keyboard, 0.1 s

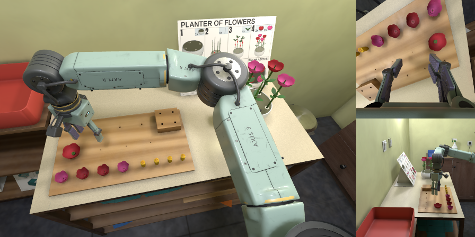R -251 521 305, 1 100 0, -97 1 25, 63. Base. Camera 629, 5 81 59, 100 -6 0

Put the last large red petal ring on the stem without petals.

> a18 f8 s7 q1
